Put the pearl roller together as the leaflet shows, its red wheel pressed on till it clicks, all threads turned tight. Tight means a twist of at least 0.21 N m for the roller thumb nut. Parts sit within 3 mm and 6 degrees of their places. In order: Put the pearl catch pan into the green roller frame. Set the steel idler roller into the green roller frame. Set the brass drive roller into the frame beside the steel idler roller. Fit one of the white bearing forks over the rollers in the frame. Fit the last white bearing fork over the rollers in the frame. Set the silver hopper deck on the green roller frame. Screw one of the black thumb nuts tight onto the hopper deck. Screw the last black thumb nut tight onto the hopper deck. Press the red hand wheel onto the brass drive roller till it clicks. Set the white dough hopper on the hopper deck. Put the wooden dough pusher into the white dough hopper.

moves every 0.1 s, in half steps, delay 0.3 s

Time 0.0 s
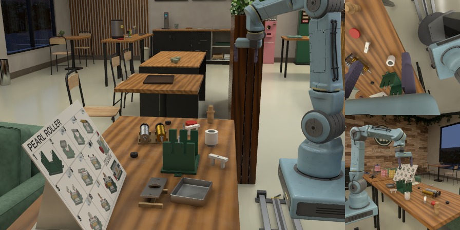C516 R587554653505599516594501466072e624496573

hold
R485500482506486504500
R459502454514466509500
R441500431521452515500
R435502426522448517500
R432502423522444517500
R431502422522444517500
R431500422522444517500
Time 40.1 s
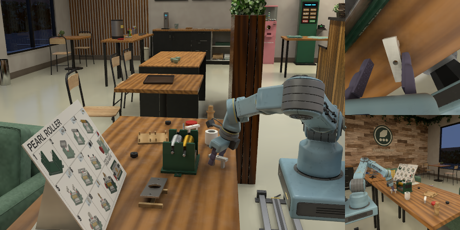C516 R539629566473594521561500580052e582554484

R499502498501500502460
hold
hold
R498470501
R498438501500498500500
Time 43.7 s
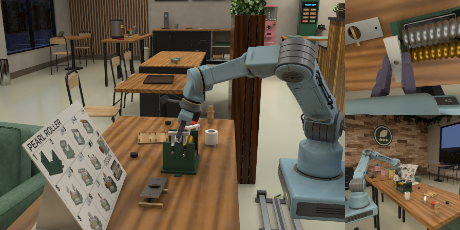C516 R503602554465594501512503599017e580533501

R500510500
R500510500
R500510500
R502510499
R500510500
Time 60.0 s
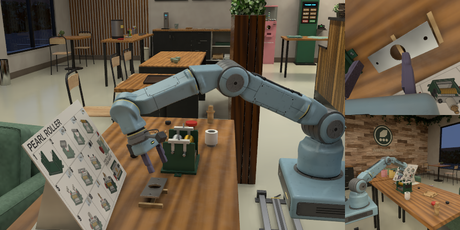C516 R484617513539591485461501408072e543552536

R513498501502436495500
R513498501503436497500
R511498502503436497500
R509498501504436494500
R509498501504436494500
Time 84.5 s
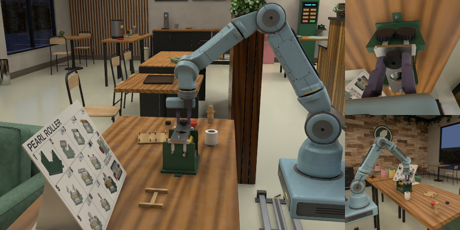C516 R512603588500600499600500501027e582509580

R494500490500606500500
R492500490499606498500e486502465
R491500493499608498500
R490500495500610500500
R489500498500612500500
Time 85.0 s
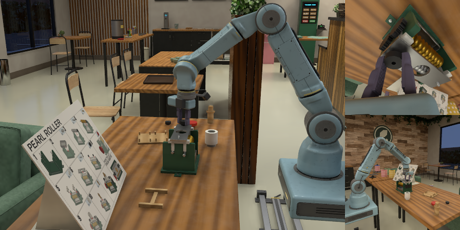C516 R511603585499600500565500424027e581508574

R487500501499614498500
R489500504501612497500
R490502506502612499500
R491502510502614499500
R494502511501612497500
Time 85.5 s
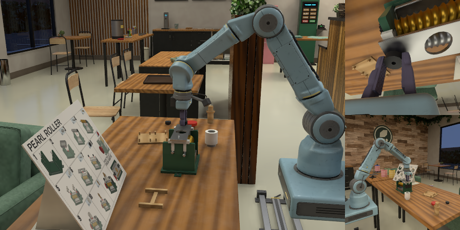C516 R508603584499600500478500402027e576510565

R496502512501614497500
R499502513501612497500
R501502515501612497500
R503502514501614497500
R505502513501610497500
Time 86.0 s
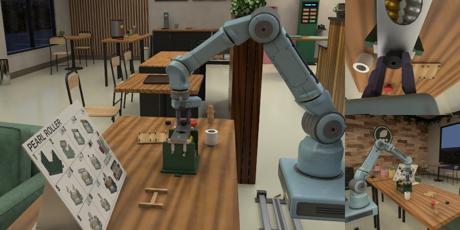C516 R505603587500600500402500482027e572513558

R509502512501612497500
R511502511501614497500e484522459
R512504510501612497500e483524455
R514504508501612497500
R515504505502612499500
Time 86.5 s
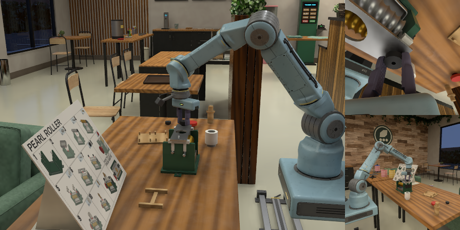C516 R507603590501600500436501577027e569516550

R516504502502612499500
R515504501503612497500
R515504499503614497500
R512504498503612497500
R510504498503592497500
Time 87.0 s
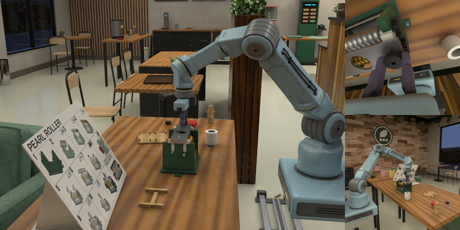C516 R510602590500600498535501593027e565523537

R508504503503548497500
hold
hold
R508504510503500497512
R511504511e493512494
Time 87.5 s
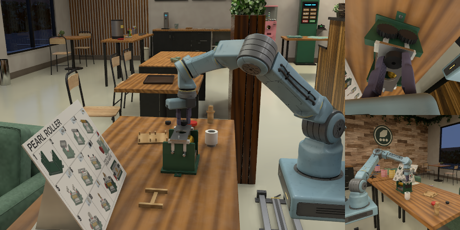C516 R511602588499600498593502538027e561532526

Re493512494
R502502499499492498500
R498500507499452498500
R492500512500410500500
R487500511498392501500
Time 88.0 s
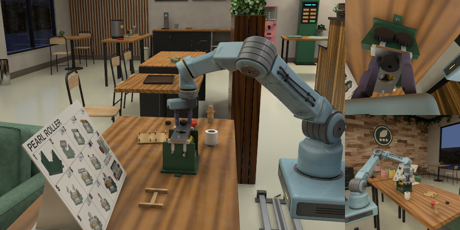C516 R513603589500600499594500535039e560534525

R487498509498388501500
R485498506498390501500
R482498503498386501500
R480500499498388501500
R483500496498390501500
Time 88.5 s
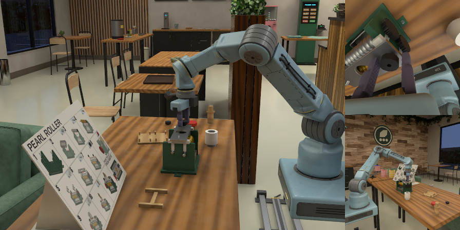C516 R511603591501600499552500585039e563525536

R484498491498388501500
R487498488498388501500
R488500485498388501500
R492500484498388501500
R496500484500386500500
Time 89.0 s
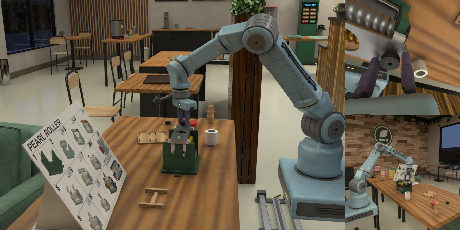C516 R506603591501600500442501582039e567518548

R500500483500388500500
R502500482498390501500
R504500483498388501500
R509498486500390500500
R512498487500388500500
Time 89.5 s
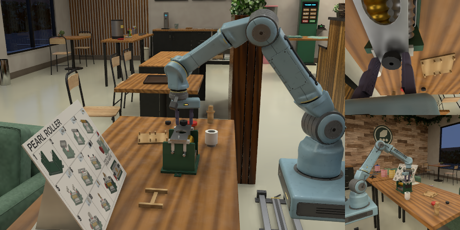C516 R504603587501600501401501489039e571514557

R515500490500386500500
R517500494500386500500
R516500496498388501500
R517500500497390499500
R517500504500388500500
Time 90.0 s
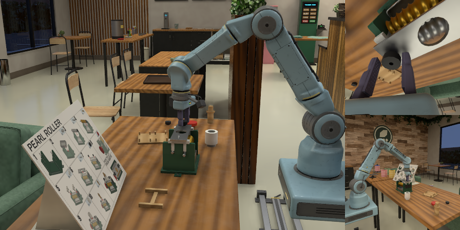C516 R507603584500600500450500413039e576511564

R514498508500392500500
R511498511500394500500
R505502513500398500500
R504500509500428500500
R501500504500472500500
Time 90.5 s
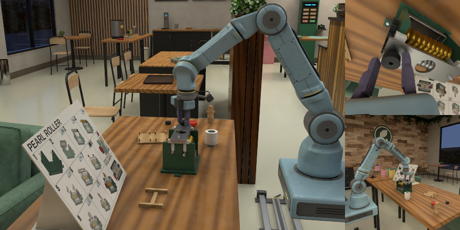C516 R511603584499600500551500414039e580508572

hold
hold
R499500503500502500461
hold
R500500500
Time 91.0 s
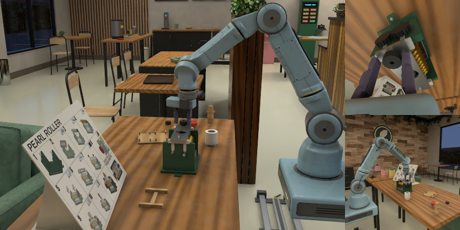C516 R512603586500600500591500459039e582508576

hold
hold
hold
R503500497499502498500
R499500496500534500500
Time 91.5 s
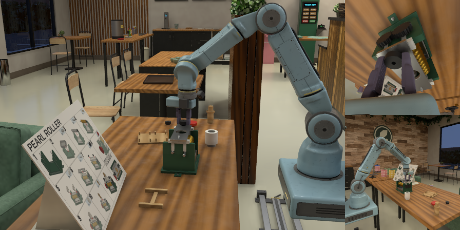C516 R512603586500600500591500459027e582508576

R495500491500578500500
R490500491500602500500e487502466
R488502492500608500500
R487502494500610500500
R486502497500612500500
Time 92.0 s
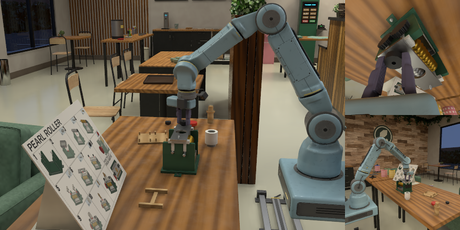C516 R512603586500600500582500443027e581508574

R485502501500610500500
R484502504500610500500
R486502508502610499500
R487502509502612499500
R490502512502608499500
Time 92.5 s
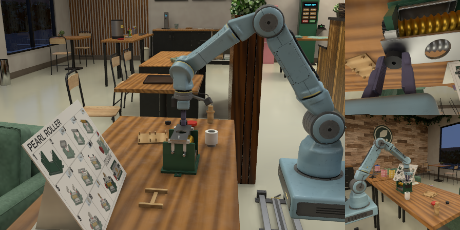C516 R508603584500600500483500401027e577510566

R491502516502612499500
R494502517502610499500
R496504519501610497500
R501504519501608497500
R503504518503610497500e481518462
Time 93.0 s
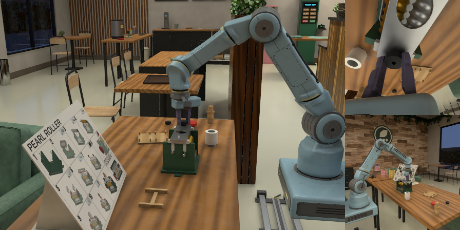C516 R506603586500600500411500455027e573513559

R506504517503610497500e480520460
R509504518503612497500e483520462
R512504515501612497500e483520462
R514504514501612497500
R514504509503612497500
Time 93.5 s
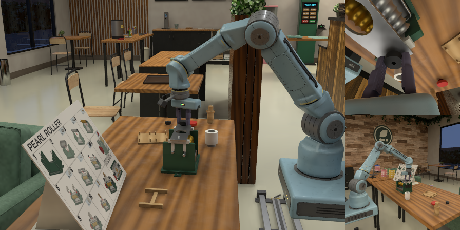C516 R506603589501600500422501562027e569516551

R516504507503610497500
R517504504503610497500
R516504502503612497500
R515504501503612497500
R515504499503610497500
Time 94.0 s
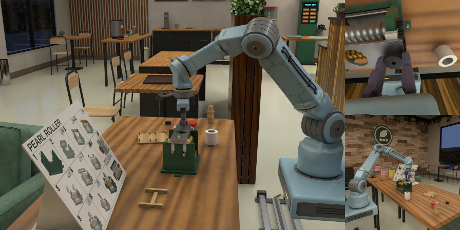C516 R509603590500600499514501599027e565522539

R511504500503580497500
R506504504503532497500
hold
hold
R508504510503500497512
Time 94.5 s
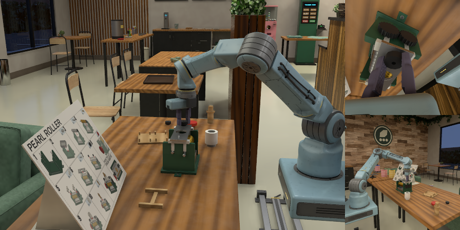C516 R511603588499600498589502546027e561532527

R511504511e493512494
Re493512494
R501502502501492497500
R496500506500452500500
R492500512498408501500
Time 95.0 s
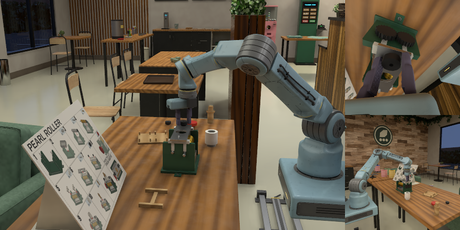C516 R512603589499600499590501543033e560533526

R489500511498390501500
R484500508498386501500
R482500505498386501500
R482498503498386501500
R484498498498388501500
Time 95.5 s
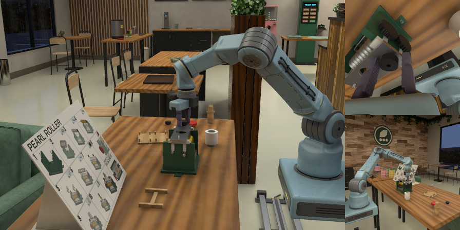C516 R512603591501600499562500579039e562527533

R483500494498386501500
R484500491498388501500
R487500488498386501500
R491498487499388503500
R492498484500388500500
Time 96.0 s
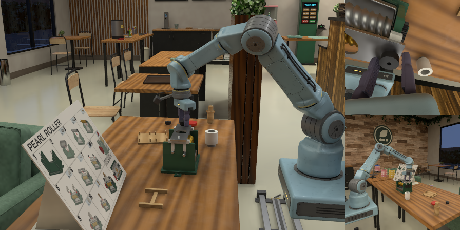C516 R507603592501600500451501587039e566519547

R495500482500386500500
R499500481498386501500
R506498483498388501500
R509500484500386500500
R509500486500386500500
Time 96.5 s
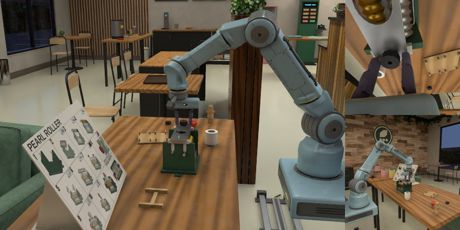C516 R504603588501600501400501498039e570515556

R513500489500386500500
R516498492500386500500
R518500495500386500500
R515500501497388499500
R513500506497396499500
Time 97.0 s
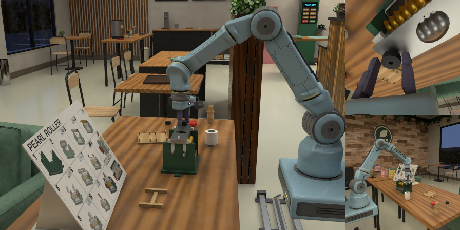C516 R506603584500600500453500412039e575511564

R508500505500432500500
hold
R500500500500496500500
hold
hold
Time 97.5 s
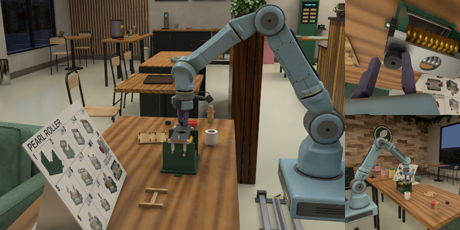C516 R510603584500600499539499408039e579509571

R500500500500500500461
hold
hold
hold
hold
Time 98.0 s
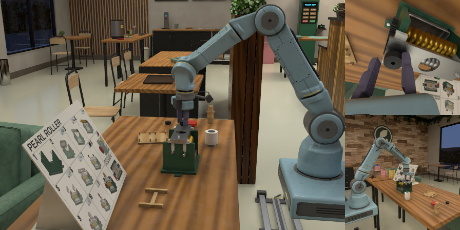C516 R510603584500600500544500410039e579509571

hold
R500500500500506500500
R495500498500542500500
R490500497500584500500
R487500501500606500500e484506465
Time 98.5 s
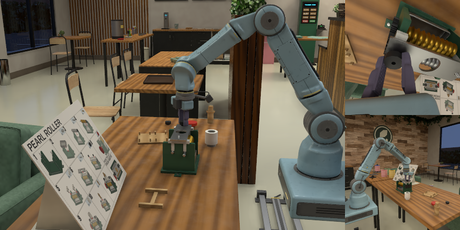C516 R510603584500600500544500410027e579509571

R486500503502610499500e482508464
R487500505502614499500
R488500507502612499500
R489500511502612499500
R492500514502614499500
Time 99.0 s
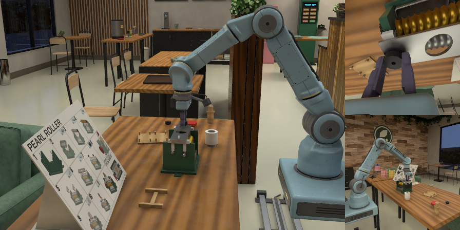C516 R508603584500600500472500404027e576510565

R495502515504612499500
R498502516503612497500
R500502517503612497500
R502502516501614497500
R506502515501616497500
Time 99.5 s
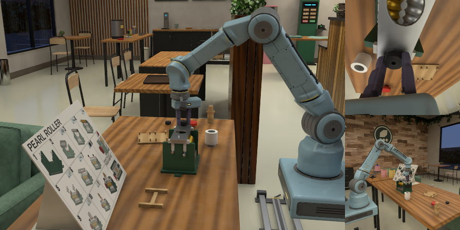C516 R505603587500600500402500479027e572513558

R508502514501614497500e482522458
R511502513501614497500
R513502512501614497500
R514502509501614497500
R516502507501614497500
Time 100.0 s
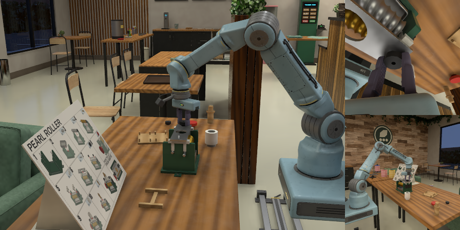C516 R506603590500600500427500568027e568517548

R515502505501612497500
R514502503502612495500
R513502499502616495500
R512502498503612497500
R509502501504576499500
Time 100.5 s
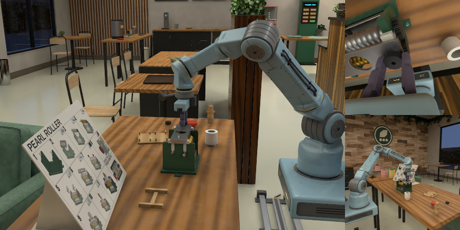C516 R510603590500600499534501594027e564524536

R507502506504532499500
hold
hold
R508502510501500497512
R511502511e492512497
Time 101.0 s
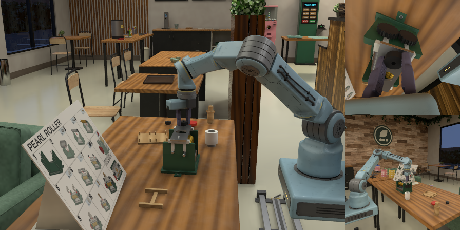C516 R511603588499600498590501544027e560533526

hold
R509502513504492499500
R506502517502452499500
R495502515499410498500
R487502511500390500500
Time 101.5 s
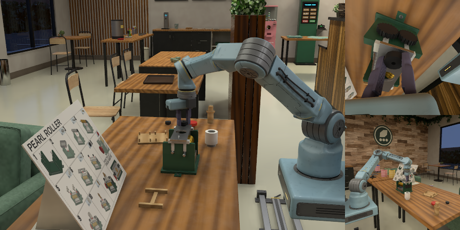C516 R511603588500600498590501544027e559535525

R485500510498384501500
R485500506498386501500
R481500501498388501500
R481500496498386501500
R483498496498386501500
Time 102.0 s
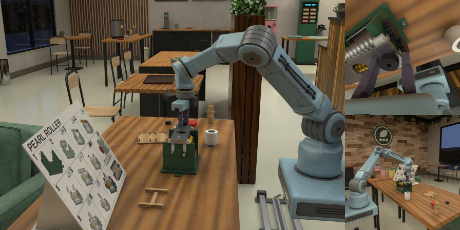C516 R511603592501600499543500590039e563526536

R486498491498388501500
R486500486498386501500
R490500485500386500500
R494498483500388500500
R495498482498388501500
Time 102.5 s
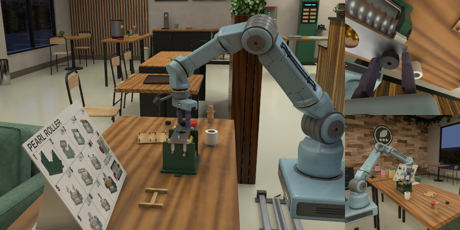C516 R506603591501600500434501575039e567518548

R500500483498388501500
R504500483498386501500
R509500484500388500500
R510500488500388500500
R513500489498386501500
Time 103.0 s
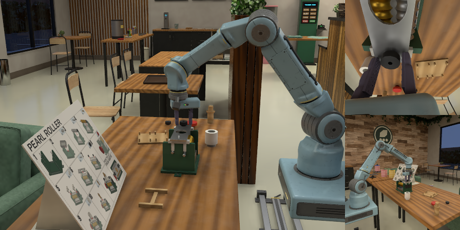C516 R504603587500600501403501477039e571514557

R516498492498388501500
R517500494500386500500
R515500501500390500500
R513500506500398500500
R509498507500434500500
